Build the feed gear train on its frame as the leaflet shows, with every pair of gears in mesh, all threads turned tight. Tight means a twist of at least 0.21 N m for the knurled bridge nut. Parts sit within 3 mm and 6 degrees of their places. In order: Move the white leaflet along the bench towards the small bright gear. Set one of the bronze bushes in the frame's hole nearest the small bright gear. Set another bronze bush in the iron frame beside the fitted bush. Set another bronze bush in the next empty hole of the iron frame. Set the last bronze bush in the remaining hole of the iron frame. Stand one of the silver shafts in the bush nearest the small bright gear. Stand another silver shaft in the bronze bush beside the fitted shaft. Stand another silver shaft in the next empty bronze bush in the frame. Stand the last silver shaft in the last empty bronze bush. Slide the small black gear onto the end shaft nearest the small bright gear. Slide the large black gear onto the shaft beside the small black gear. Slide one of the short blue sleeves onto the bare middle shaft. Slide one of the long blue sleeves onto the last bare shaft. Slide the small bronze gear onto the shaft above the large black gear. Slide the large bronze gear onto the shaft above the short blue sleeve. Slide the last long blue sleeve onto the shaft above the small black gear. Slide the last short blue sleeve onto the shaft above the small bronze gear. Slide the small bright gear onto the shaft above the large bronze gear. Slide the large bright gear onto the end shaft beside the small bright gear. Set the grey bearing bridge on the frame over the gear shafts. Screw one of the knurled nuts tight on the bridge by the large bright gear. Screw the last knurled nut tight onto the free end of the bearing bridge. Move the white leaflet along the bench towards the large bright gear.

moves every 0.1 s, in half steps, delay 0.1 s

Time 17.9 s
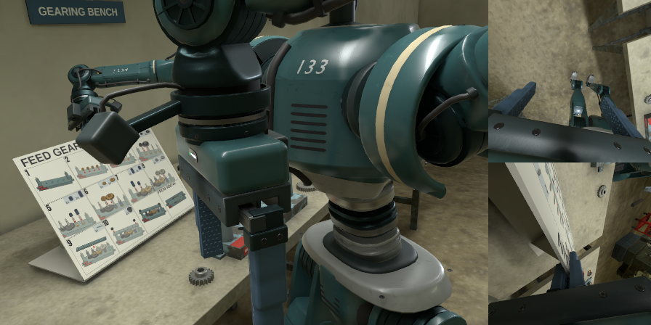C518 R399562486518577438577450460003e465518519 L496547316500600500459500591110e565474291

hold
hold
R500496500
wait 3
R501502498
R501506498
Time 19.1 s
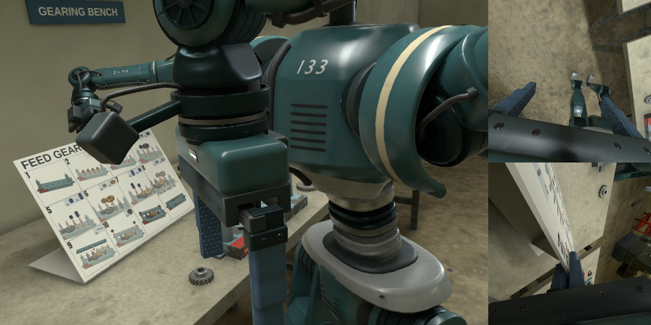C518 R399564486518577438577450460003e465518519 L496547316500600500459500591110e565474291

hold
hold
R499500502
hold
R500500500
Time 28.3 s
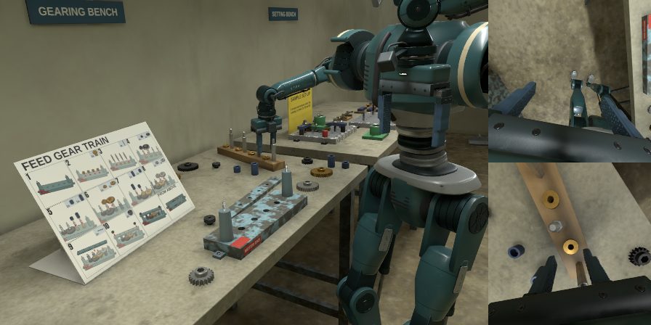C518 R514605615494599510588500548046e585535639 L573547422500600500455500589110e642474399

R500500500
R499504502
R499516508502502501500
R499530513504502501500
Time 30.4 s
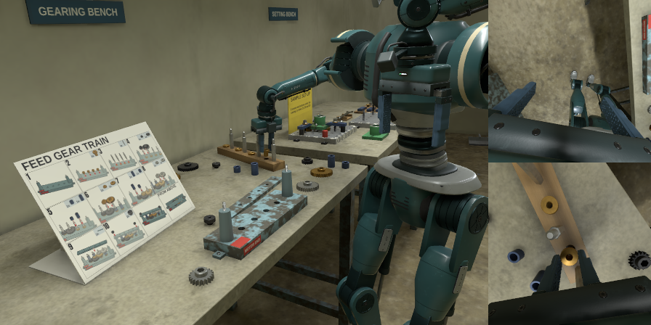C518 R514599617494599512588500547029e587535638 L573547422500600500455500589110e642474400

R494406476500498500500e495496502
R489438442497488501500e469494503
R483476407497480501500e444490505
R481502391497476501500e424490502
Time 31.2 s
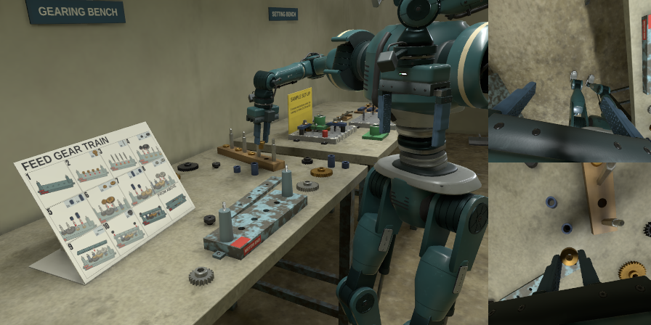C518 R508591578489599505572504569029e561529637 L573547422500600500455500589110e642474400

R480512389495476502500
R482512389495478502500
R482512389495478502500
R481512391494478504500e397468424
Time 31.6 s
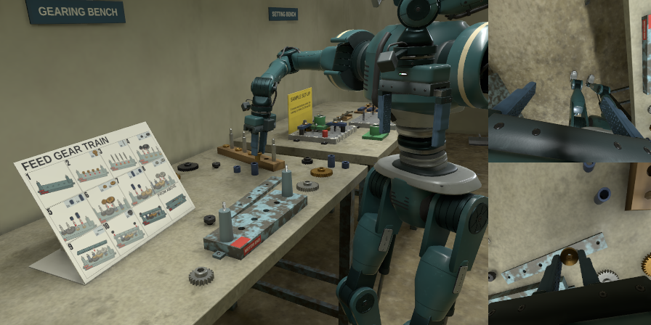C518 R504594554487599500560508580029e536522626 L573547422500600500455500589110e642474400

R480512389494478504500e402468416
R479510390495478502500e412472408
R479510390495476502500
R480512389495476502500
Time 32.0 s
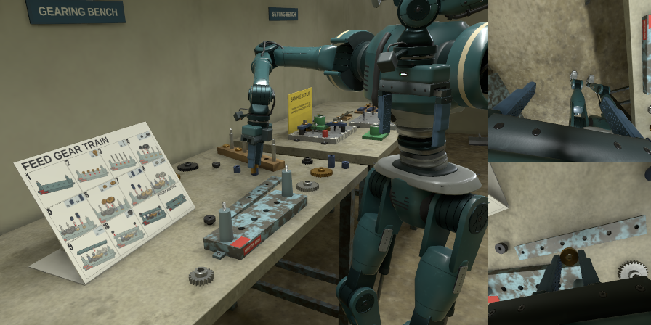C518 R500596530485599494545512589029e516516606 L573547422500600500455500589110e642474400

R482512389495478502500
R482510389494478504500
R479510390494478504500
R479512390497478503500e470504404
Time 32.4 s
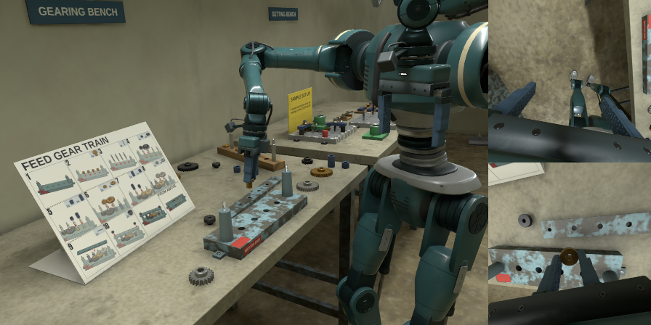C518 R497599509485598489532515594029e506517585 L573547422500600500455500589110e642474400

R480512389497476503500e477506402
R480510389494476504500e485512403
R482512394495478502500
R483514403495478502500
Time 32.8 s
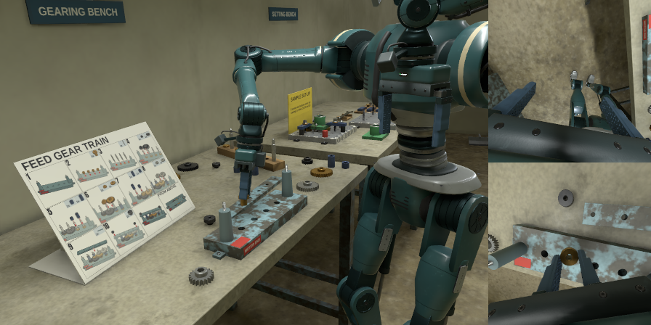C518 R494601485486598484515518597029e503519564 L573547422500600500455500589110e642474399

R486516417497480503500
R489522446497488503500
R494522472
R495514491
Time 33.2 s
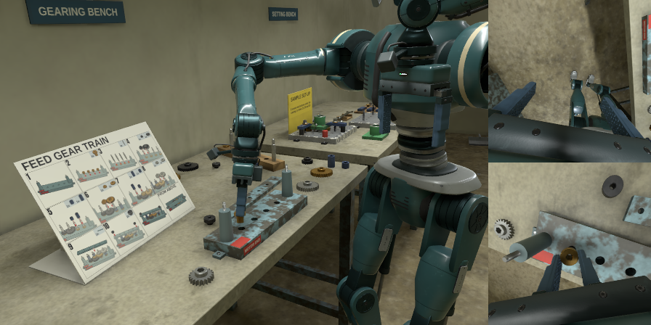C518 R492606472486597481506520598029e503524553 L573547422500600500455500589110e642474399

R498506499
hold
hold
hold
R503502503
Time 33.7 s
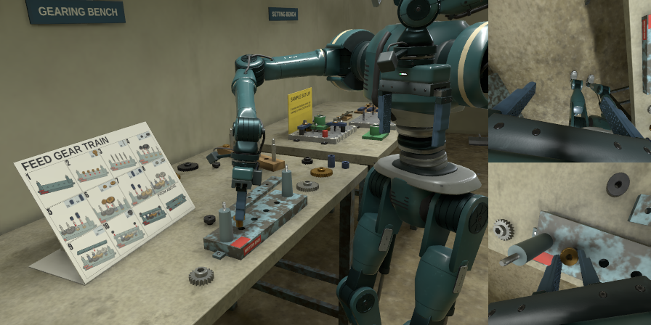C518 R492607471486597480506520598029e503524552 L573547422500600500455500589110e642474399

R506506502500502500500
R506510502
R504508501
R501506503
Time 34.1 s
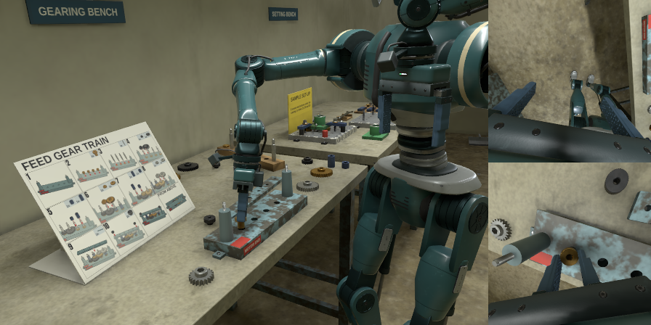C518 R493608472486597481506520598029e503525552 L573547422500600500455500589110e642474399

R501504503
R501504503
R501502503
R501502503504500500500
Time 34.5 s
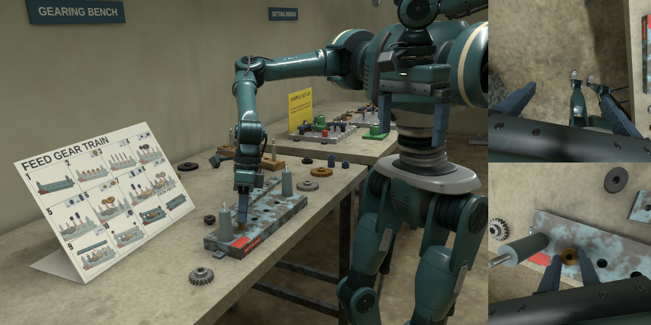C518 R493609473486597481507520598029e503525553 L573547422500600500455500589110e642474399

R499504502510500497500
R501504498516500498500
R501506496518500499500
R501506498520500499500
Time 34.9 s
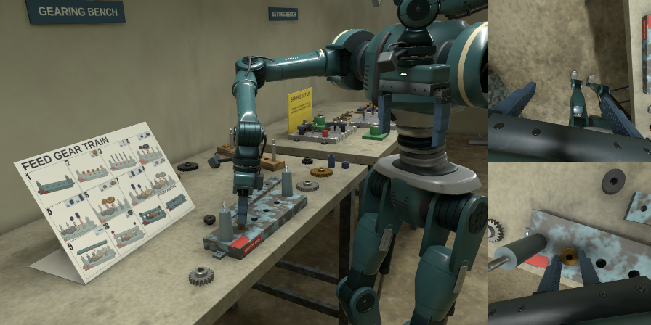C518 R493610472487599491507510599029e504525547 L573547422500600500455500589110e642474399

R501508498515500500500
R501510498512500498500
R501510498507500499500
R500510500
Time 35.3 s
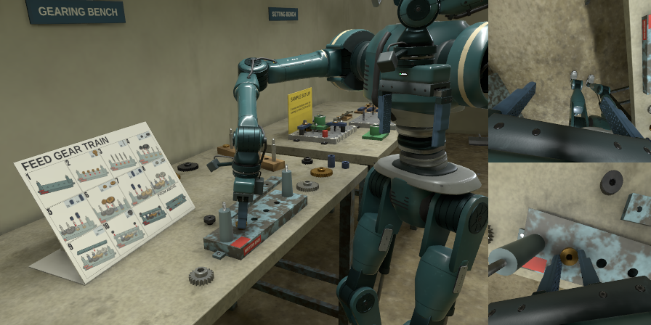C518 R493612472488599500507501600029e506527541 L573547422500600500455500589110e642474399

R500512500502500501500
R500510500
hold
hold
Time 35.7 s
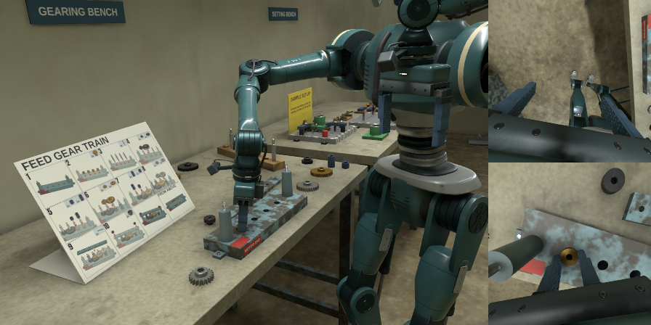C518 R493613472487599501507500600029e506528540 L573547422500600500455500589110e642474399

R500500500
hold
hold
hold
R500500500500500500513
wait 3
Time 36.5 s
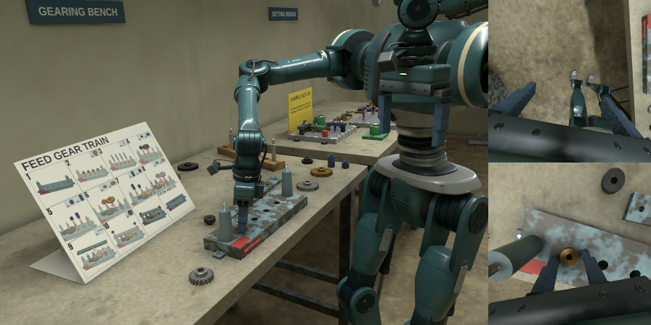C518 R493613472487599501507500600042e506528540 L573547422500600500455500589110e642474399

R500494500
R500478500
R500458506500502500500
R501444529500506500500
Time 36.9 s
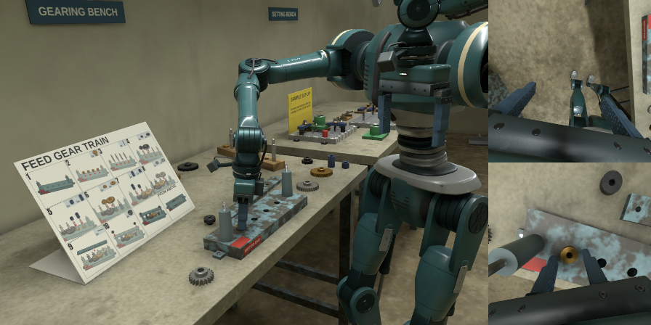C518 R493609472487599501507500600042e505525542 L573547422500600500455500589110e642474399

R504444555500510500504
R505460584500514500500
R507476602500518500500
R508486609500520500500
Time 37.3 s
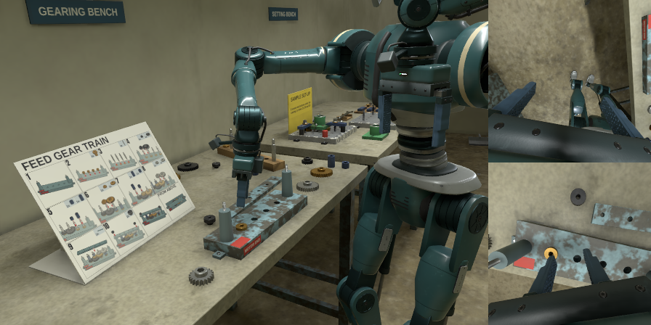C518 R494599491487599502519501598046e503517558 L573547422500600500455500589110e642474399

R506488608501520498500
R506488608501520498500
R506486608500520500500e521480599
R507486611500520500500e529486604
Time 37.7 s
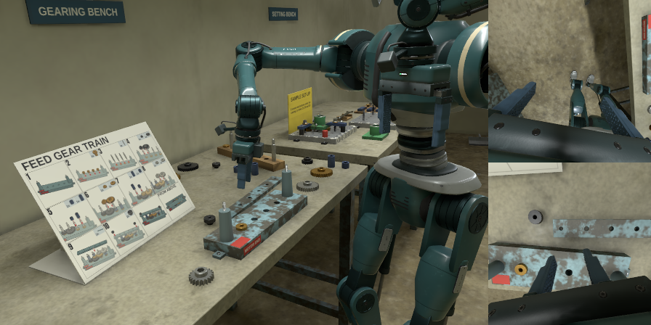C518 R495597512488599503532501595046e505514581 L573547422500600500455500589110e642474399

R508486609501520498500e536494603
R506488608503520499500
R506488608503520499500
R508488609500520500500
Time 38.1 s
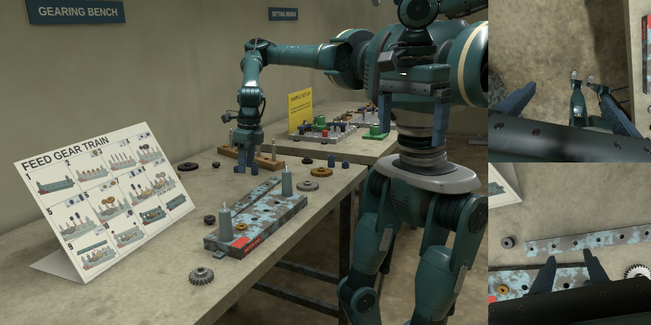C518 R496594536489599505546501589046e515514603 L573547422500600500455500589110e642474399

R509486607500518500500
R506486608502518501500
R504488607503520499500
R506488608501520498500
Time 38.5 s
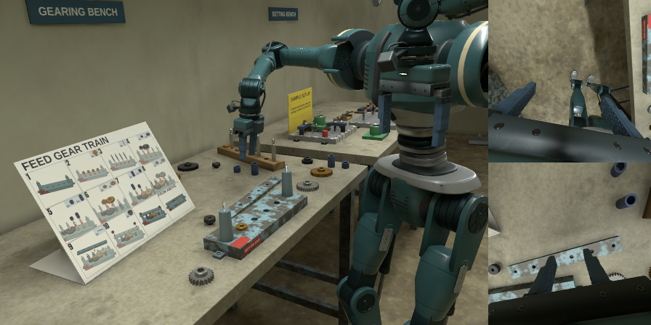C518 R497591559489599507558501582046e532519623 L573547422500600500455500589110e642474399

R506486608500520500500
R506486608502520501500e598542550
R506488608502520501500e593542537
R507488606501520498500e589540529
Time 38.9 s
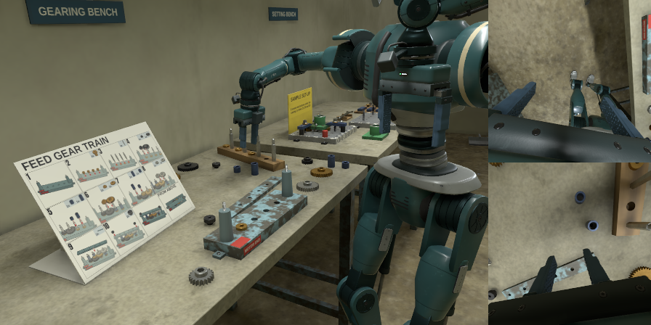C518 R498588583490599508569501572046e553528635 L573547422500600500455500589110e642474399

R506486608501520498500e581534519
R504486607502520501500e571532511
R504488607502520501500e562522508
R505488610503520499500e554518505
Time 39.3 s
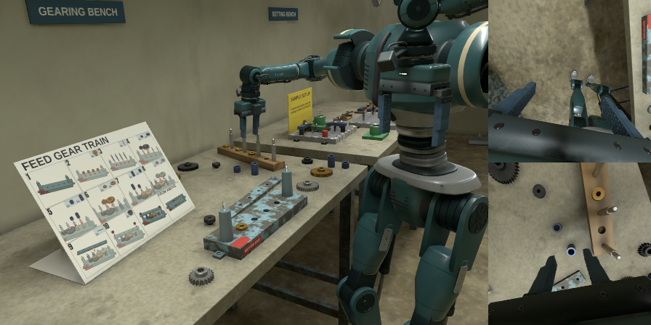C518 R499585606492599509579501561046e570534638 L573547422500600500455500589110e642474399

R505488610503520499500e542512502
R506492608500520500500e539512500
R506508597500518500500e526508500
R504544571502512501500e520506499
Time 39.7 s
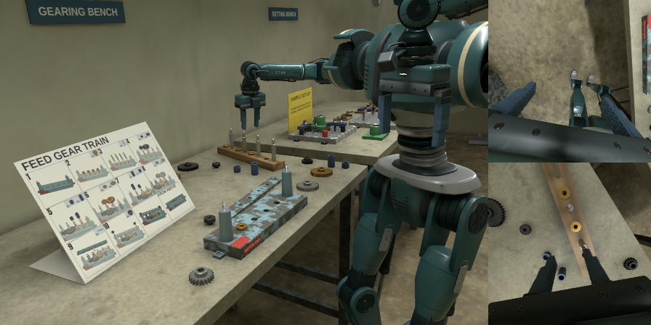C518 R500584629494599510587501549046e578537638 L573547422500600500455500589110e642474399

R502576544502508501500e507506499
R501586518e503506499
R500578504e496506499
R499556497e492504499
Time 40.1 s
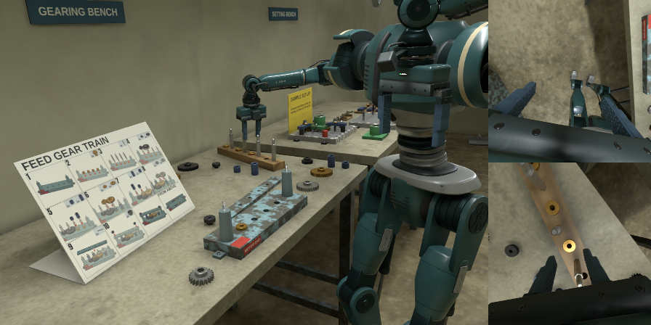C518 R501601635494599511589500546046e579538638 L573547422500600500455500589110e642474399

R499536497e494502500
Re498502499
hold
R500500500
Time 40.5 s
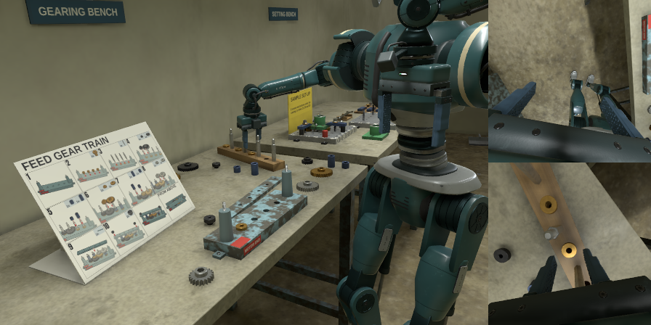C518 R501605635494599511589500546046e578539638 L573547422500600500455500589110e642474399

hold
R500506500
R497520501
R497532503500498500500
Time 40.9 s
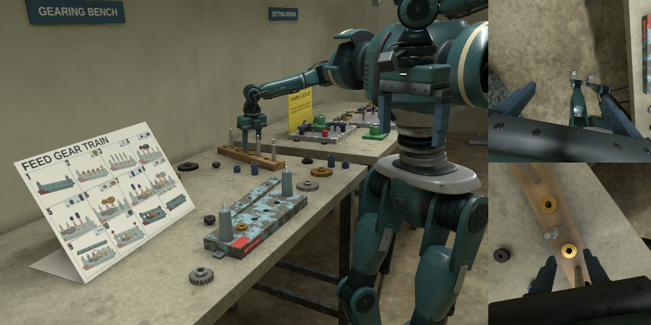C518 R500607635494599511589500546046e578539638 L573547422500600500455500589110e642474399

R497534503
R500528500
R500514500
R500504500
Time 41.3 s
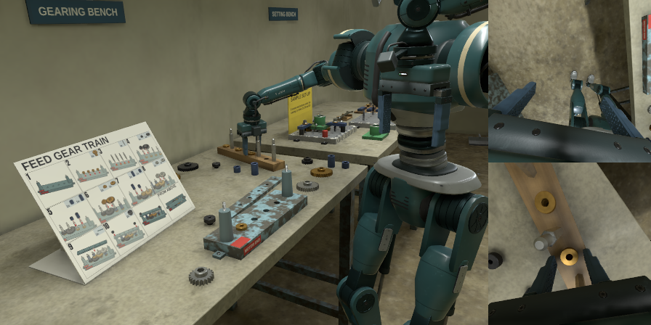C518 R500613635494599511588500547046e576538638 L573547422500600500455500589110e642474399

hold
R500500500500500500460
R500500500500500500460
R500500500500500500460
R500500500500500500465e503506499
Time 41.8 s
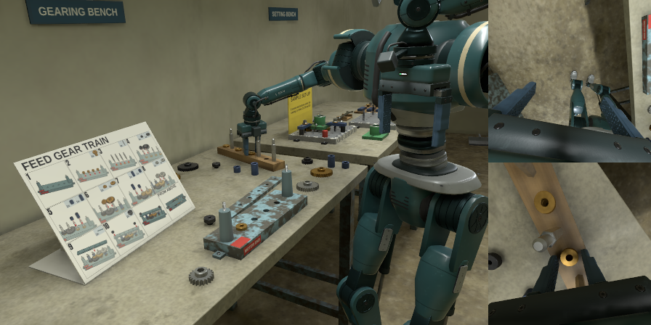C518 R500613635494599511588500547030e576538638 L573547422500600500455500589110e642474399

Re503506499
hold
R500494500
R500478500
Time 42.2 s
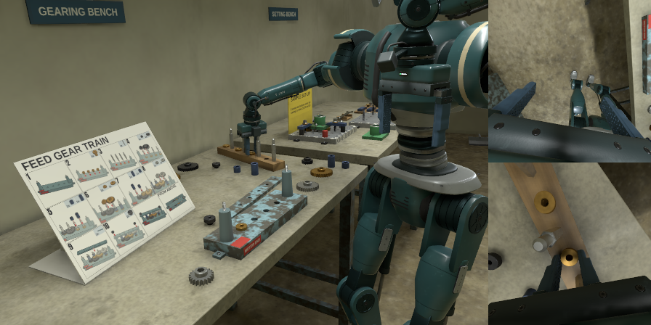C518 R500612635494599511588500547029e576539638 L573547422500600500455500589110e642474399

R500456500
R500436500e508496501
R499422497501500498500e508498501
R500408489e504494501
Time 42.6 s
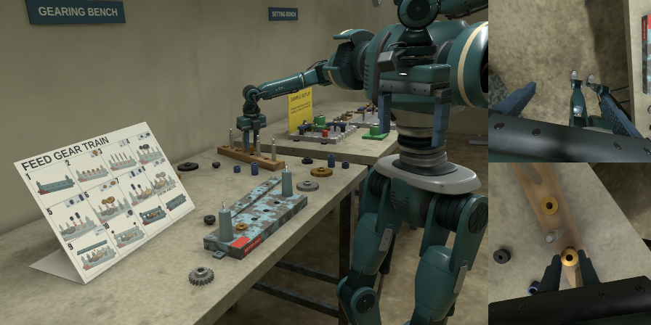C518 R500600635494599511588500547029e578538638 L573547422500600500455500589110e642474399

R499410470501498498500e497494501
R499444433503494499500e480490501
R498480402503490497500e471490501
R499500390502490494500e457488500
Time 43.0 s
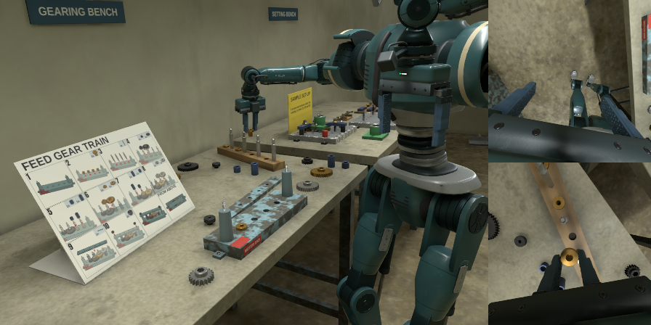C518 R500587622495599513586498550029e575536638 L573547422500600500455500589110e642474399

R500504388501490496500e449482499
R500508388501490496500e436480494
R499508390501488496500
R499506390501488496500
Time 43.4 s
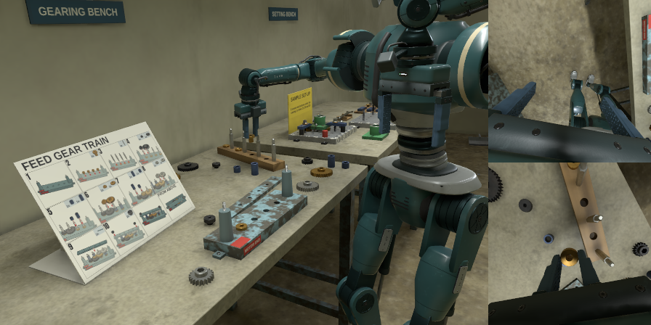C518 R500588601496599514583495556029e561531637 L573547422500600500455500589110e642474400

R501508390501490496500
R499506390501490498500
R499506390501490498500
R499506390501490496500
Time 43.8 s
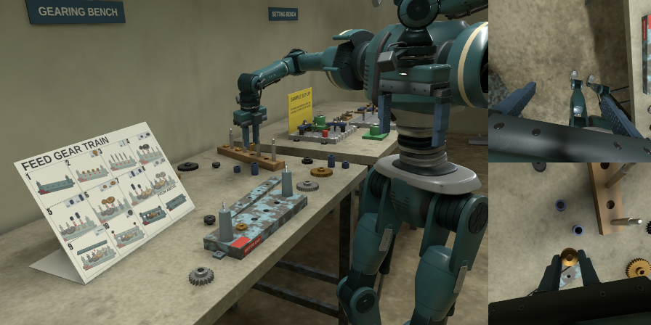C518 R500590577497599516578492562029e540522629 L573547422500600500455500589110e642474399

R499506390501490496500
R497506389501490496500
R497506389501490496500
R497506389501490498500
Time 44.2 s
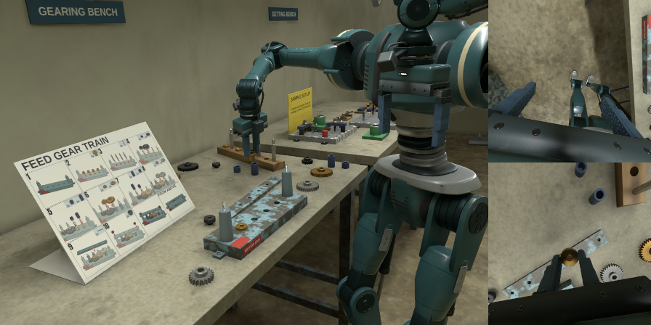C518 R500592550499598518572488568029e519516610 L573547422500600500455500589110e642474400

R497506389501490498500
R499506390503490497500
R499508390503488497500e452494384
R499508390501488498500
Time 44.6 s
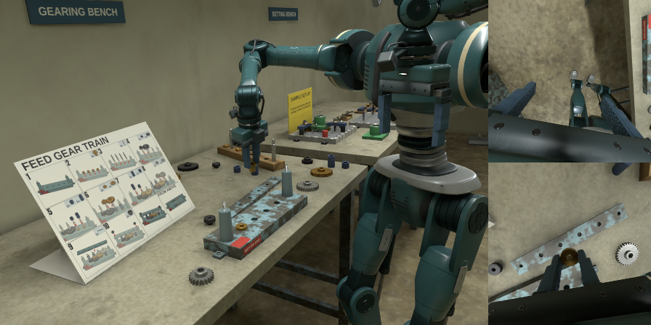C518 R501593529500598520567485573029e507514586 L573547422500600500455500589110e642474400

R496506391501490498500
R497506389501490496500
R497506389501490496500
R499508390501490498500
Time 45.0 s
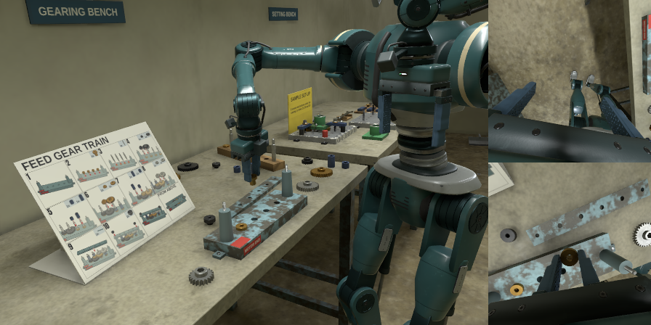C518 R500595505501598521561483577029e503516562 L573547422500600500455500589110e642474400

R498516398501490498500
R498536419501492498500
R498548445501494498500
R497546475
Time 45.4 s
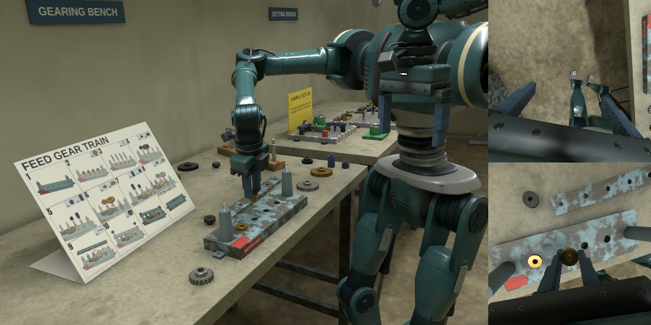C518 R501602484502597523555480581029e505523543 L573547422500600500455500589110e642474400

R499534493
R500518500
hold
hold
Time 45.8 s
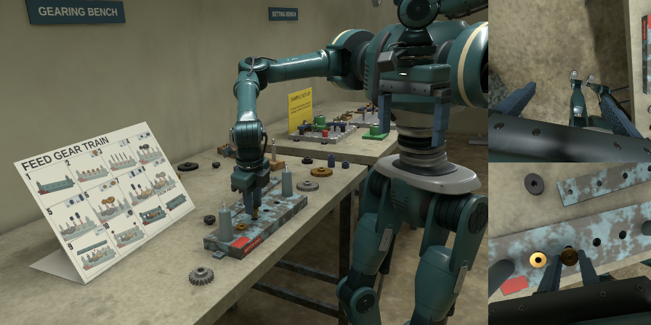C518 R501607483501597522555481581029e506526541 L573547422500600500455500589110e642474399

hold
R499502502
R500506504
R500510504502500501500
R500510504
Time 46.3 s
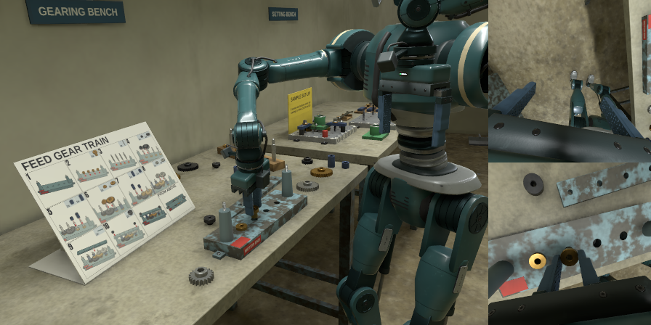C518 R501608483501597523555480581029e506526541 L573547422500600500455500589110e642474399

R501508503
R500504500
R499502497
R497502497497500501500
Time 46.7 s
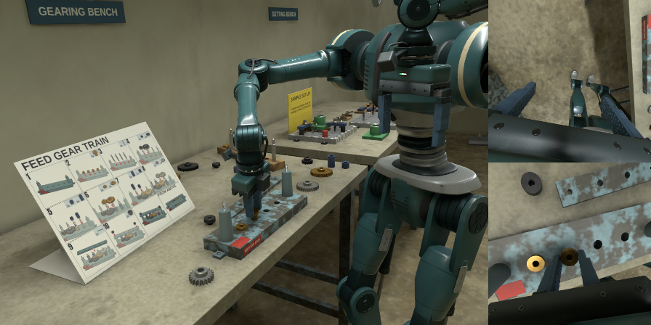C518 R501609484501597523555480581029e506527541 L573547422500600500455500589110e642474399

R499502497497500503500
R500502500493500506500
R500502500488500508500e494486519
R499504502485500509500
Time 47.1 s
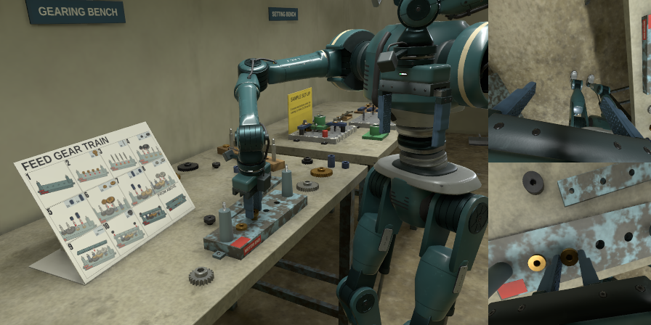C518 R501610483497598518556487582029e505526543 L573547422500600500455500589110e642474399

R501506503485500511500
R501508503485500509500
R502508501489500506500
R500508500494502504500
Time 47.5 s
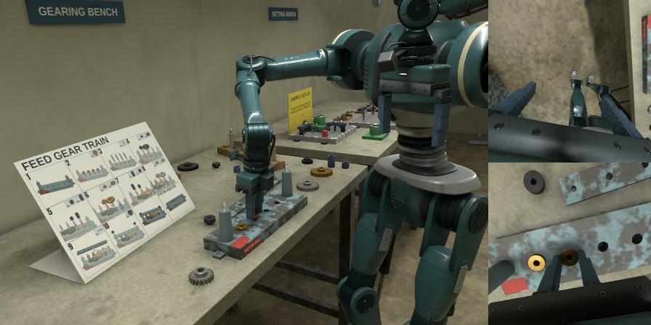C518 R501611484491599508556499583029e504525549 L573547422500600500455500589110e642474399

R500510500
R500512500
R500510500
hold
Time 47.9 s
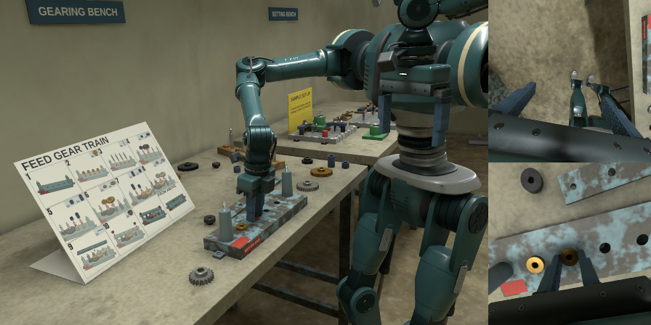C518 R501613484490599507557500582029e504526549 L573547422500600500455500589110e642474399

R500502500
hold
hold
R500502500500500500513
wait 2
